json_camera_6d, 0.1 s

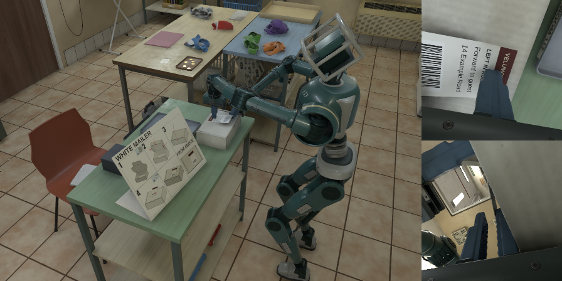R 110 -134 1835, -49 56 -66, 20 81 55, 12. L 18 -130 1843, -1 80 60, -93 -23 29, 0. Base. Camera 1964, 0 -79 -61
{"right": {"position": [0.110, -0.134, 1.835], "rotation": [-0.849, -0.138, 0.509, 0.196, 0.814, 0.547], "gripper": 0.012}, "left": {"position": [0.018, -0.130, 1.843], "rotation": [-0.368, 0.559, -0.743, -0.930, -0.230, 0.288], "gripper": 0.000}, "base": [0.000, 0.000, 0.000]}

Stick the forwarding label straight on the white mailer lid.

{"right": {"position": [0.116, -0.141, 1.841], "rotation": [-0.848, -0.132, 0.513, 0.200, 0.818, 0.540], "gripper": 0.013}, "left": {"position": [0.018, -0.126, 1.846], "rotation": [-0.368, 0.558, -0.744, -0.930, -0.228, 0.289], "gripper": 0.000}, "base": [0.000, 0.000, 0.000]}
